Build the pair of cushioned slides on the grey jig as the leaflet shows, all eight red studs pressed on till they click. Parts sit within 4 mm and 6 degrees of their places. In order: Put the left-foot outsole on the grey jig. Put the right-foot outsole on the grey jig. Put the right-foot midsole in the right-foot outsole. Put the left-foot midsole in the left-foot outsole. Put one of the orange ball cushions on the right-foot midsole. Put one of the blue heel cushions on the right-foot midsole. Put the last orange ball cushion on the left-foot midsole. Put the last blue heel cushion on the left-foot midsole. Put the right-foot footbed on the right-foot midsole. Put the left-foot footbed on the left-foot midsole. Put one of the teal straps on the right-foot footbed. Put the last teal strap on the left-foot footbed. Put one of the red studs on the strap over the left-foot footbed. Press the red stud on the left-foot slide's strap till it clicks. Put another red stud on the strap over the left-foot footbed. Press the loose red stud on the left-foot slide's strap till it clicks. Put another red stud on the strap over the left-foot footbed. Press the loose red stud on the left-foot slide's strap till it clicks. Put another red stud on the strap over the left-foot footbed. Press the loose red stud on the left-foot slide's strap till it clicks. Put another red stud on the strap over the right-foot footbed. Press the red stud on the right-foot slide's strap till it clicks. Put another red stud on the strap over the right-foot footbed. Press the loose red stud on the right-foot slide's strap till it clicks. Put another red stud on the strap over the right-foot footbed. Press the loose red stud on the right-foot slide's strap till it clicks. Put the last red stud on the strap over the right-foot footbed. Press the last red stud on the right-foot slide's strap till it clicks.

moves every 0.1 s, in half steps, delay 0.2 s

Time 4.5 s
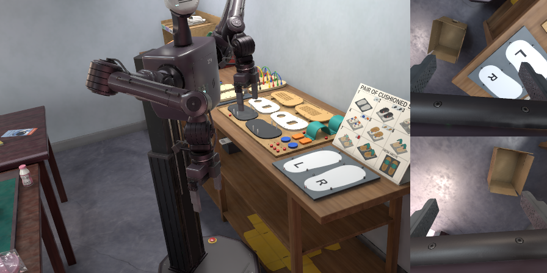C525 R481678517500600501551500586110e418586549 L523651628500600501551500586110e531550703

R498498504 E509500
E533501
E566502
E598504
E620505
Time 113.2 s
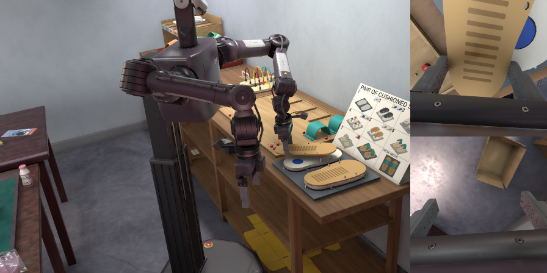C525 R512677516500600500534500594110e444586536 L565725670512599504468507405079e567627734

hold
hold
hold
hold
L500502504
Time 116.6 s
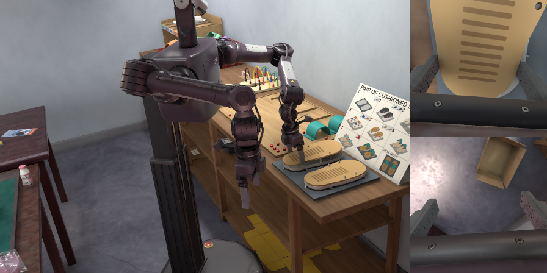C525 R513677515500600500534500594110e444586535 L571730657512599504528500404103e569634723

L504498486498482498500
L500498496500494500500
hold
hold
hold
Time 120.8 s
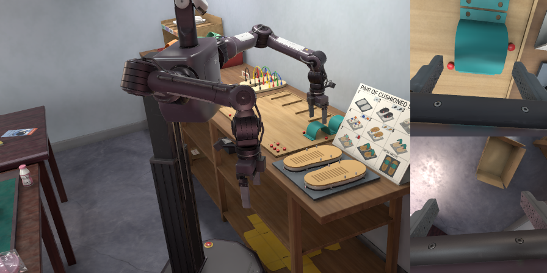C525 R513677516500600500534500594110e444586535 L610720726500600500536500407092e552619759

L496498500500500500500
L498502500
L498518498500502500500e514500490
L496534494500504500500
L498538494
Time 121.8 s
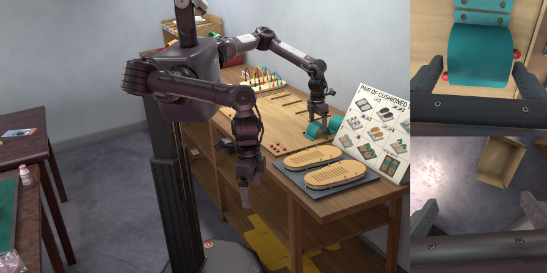C525 R513677515500600500534500594110e444586535 L610729725500600500534500406092e554621757

hold
hold
hold
hold
hold
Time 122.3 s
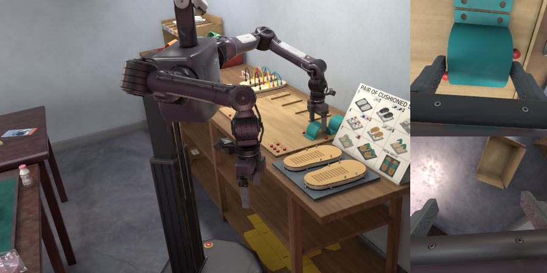C525 R513677515500600500534500594110e444586535 L610729725500600500534500406076e554621756

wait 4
L498498500
hold
L498498498
hold
hold
L488476494500498500500
L476452485500492500500
L453446459500482500500
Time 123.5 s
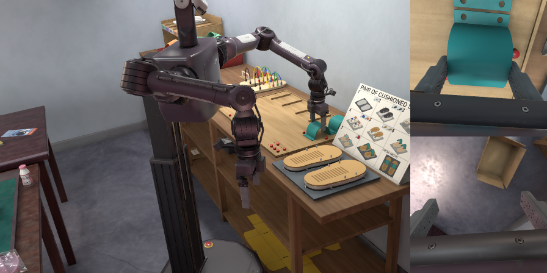C525 R513677515500600500534500594110e444586535 L609728724500600500534500406075e553621757

L428452434500470500500
L423460414500460500500
L433466398500454502500e521490479
L450474386500450502500e545490455
L470478379500446500500e556496434
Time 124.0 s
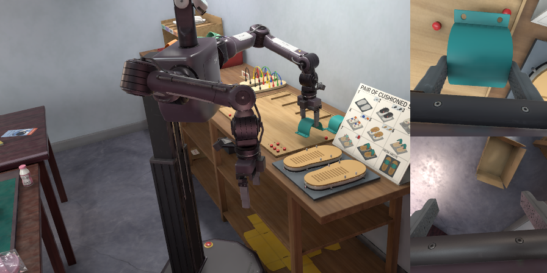C525 R512677516500600500534500594110e444586535 L594716708500600500558500418075e551618759

L492484376500444500500e563500416
L510486376498444502500e561500398
L526490377498444502500e556490386
L538492381498444500500e546474376
L548494382500446498500e536484375
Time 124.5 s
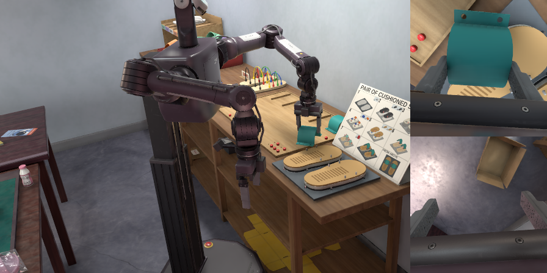C525 R513677515500600500534500594110e444585535 L591711674499600500590501457075e567617735

L550496384500446498500e522500369
L548500384498446498500e510500366
L546502386498448498500
L535506397500452498500
L523516413500460500500
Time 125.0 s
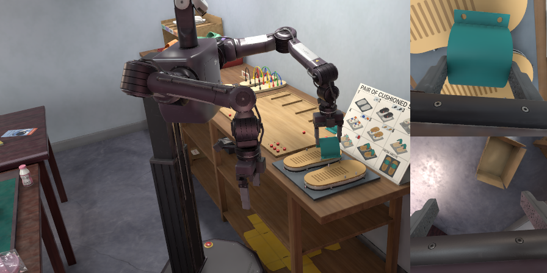C525 R513677515500600500534500594110e444585535 L604710641500600500600500508075e572615699

L512524448498474500500
L503530482
L500522502500498498500
hold
L498498504
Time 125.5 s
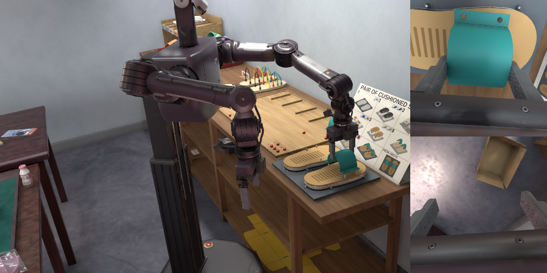C525 R513678515500600500534500594110e444585535 L609716624500600500594500533075e568623681

L498498502
hold
hold
hold
L498498508
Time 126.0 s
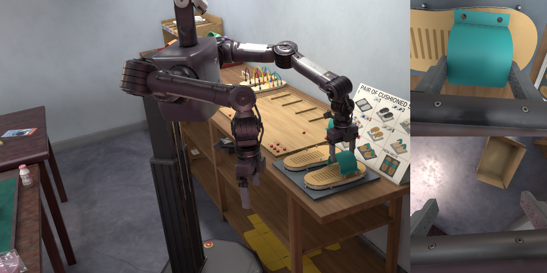C525 R513677515500600500534500594110e444585535 L609717624500600500594500533075e568623681

hold
hold
L496498504
hold
hold
L498500502498498500500
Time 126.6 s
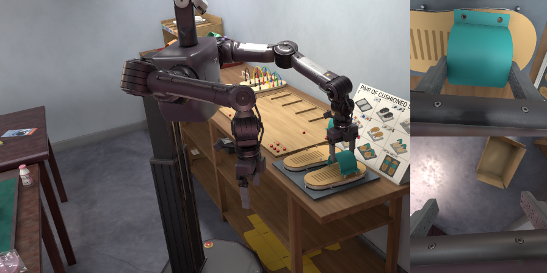C525 R513677515500600500534500594110e444585535 L609717624500600500594500533075e568623682

L496504502498498502500
L496504504
L496506504
L498512504
L498518504
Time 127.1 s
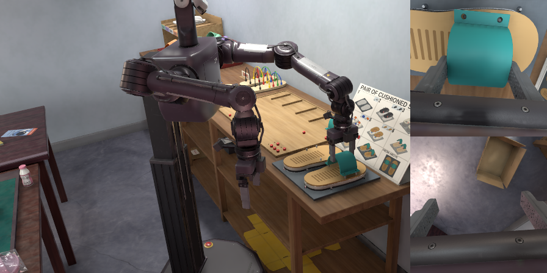C525 R513677515500600500534500594110e444585535 L609718624499600499594501534075e568623682

L496514504
hold
hold
hold
hold
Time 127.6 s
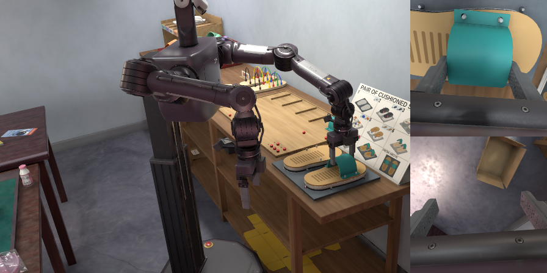C525 R513677515500600500534500594110e444585535 L609721624499600499594501534075e567625681

hold
hold
hold
L496498502500500500514
hold
hold
hold
L498498504
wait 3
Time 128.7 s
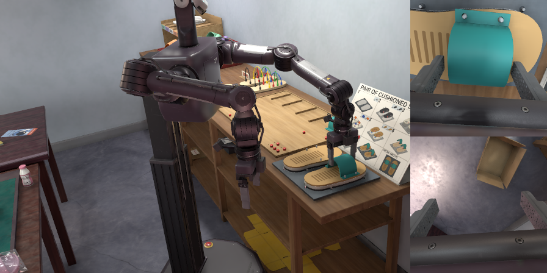C525 R513677515500600500534500594110e444585535 L609721624499600499594501534089e567625681

L496474506
L496452512500498500500
L495456540500486500500
L490472572500474500503e522472577
L483484605500464500500e521466607
L472488623498458500500e510474628
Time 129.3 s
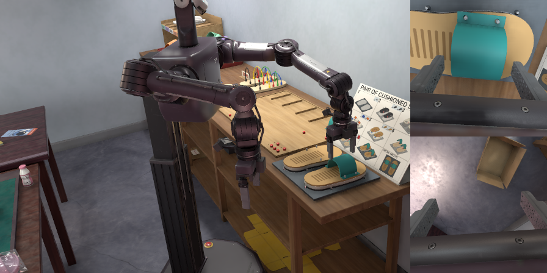C525 R513678515500600500534500594110e444586535 L609713630500600500591500541089e571619693

L462492629498456500500e496488632
Re508500500 L458496627500458502500e488498624
L454500626502458502500e476504617
L458498623500456500500
L460504627500456502500
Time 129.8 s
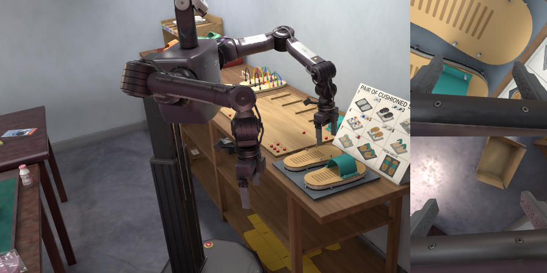C525 R513677515500600500534500594110e444585536 L600711663500600499569501573092e569615729

L468502629500456502500
L480502631500454502500
L496504632502452502500
L522506627502452500500
L546508619500452500500
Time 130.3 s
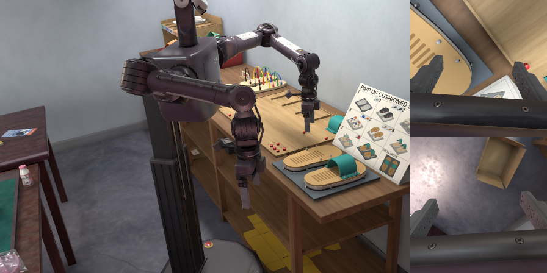C525 R513677515500600500534500594110e444585535 L592711698500600499531501595092e552618758

Re506498502 L571508602500454500500e494498504
L591510587502458500500e523496477
L608508569502462500500e549502454
L612510554500468500500e562506434
L599510537500476500500e561508420
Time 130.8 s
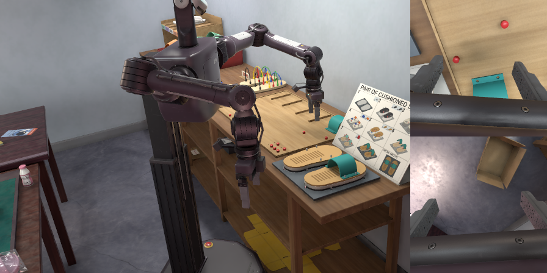C525 R513677516500600500534500594110e444585536 L614714728500600500484500599092e552618759

L583508525502482498500e557512418
L573508520502484498500
L554516512500488500500
L536522505500494498500
L516512501502498498500
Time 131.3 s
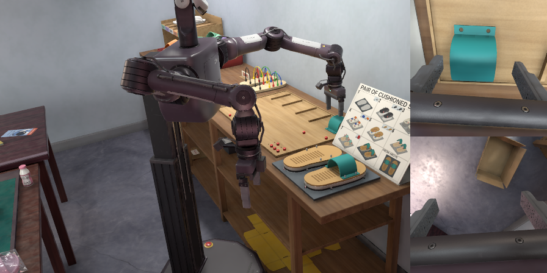C525 R513677516500600500534500594110e444585536 L635717736499600499467500594092e566623736

hold
hold
hold
hold
hold
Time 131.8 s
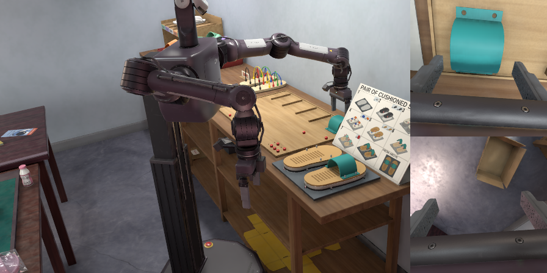C525 R513677516500600500534500594110e444585536 L639720736500600500466500594092e568626732

L496500496
L496500496
hold
hold
L496518498
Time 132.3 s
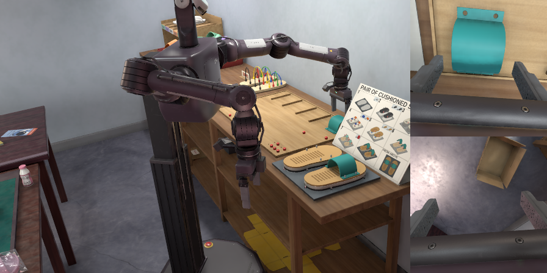C525 R513677515500600500534500594110e444585536 L639720736500600500466500594092e568626731

L496536496
L496540496
L498534498
L496518500
hold
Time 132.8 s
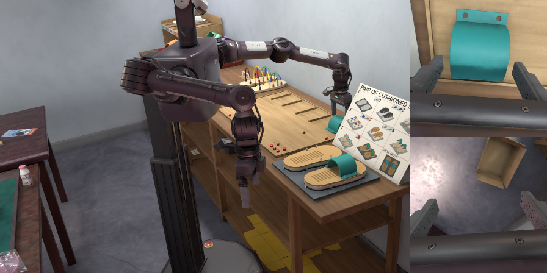C525 R513677515500600500534500594110e444585536 L640728735500600500466500594092e569632725

hold
L494498500500500500480
hold
L494498500
hold
